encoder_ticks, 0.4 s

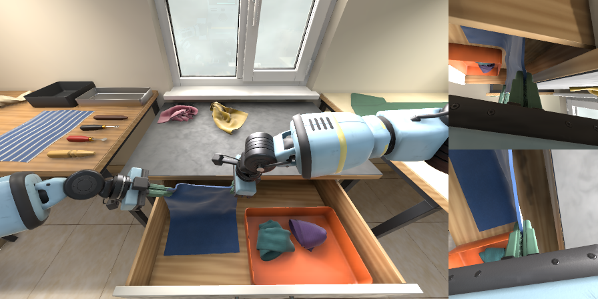R joints 136 23 -113 106 -93 54 -7, 513 -32 176, 15 24 -96, 99 -1 15, 3. L joints 109 66 -95 114 111 -29 -59, 507 186 172, 26 -74 -62, 97 18 19, 3. Torso joints 259. Base. Head 0 43. Camera 241 0 612, 73 0 -68, 0 -100 0
3593,2313,757,3250,985,2663,1965,3,3288,2804,965,3342,3306,1721,1374,3,259,0,0,2048,2047,2537

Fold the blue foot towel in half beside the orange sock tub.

3564,2291,750,3185,982,2658,1925,1,3342,2757,897,3314,3168,1730,1475,0,258,0,0,2048,2048,2538
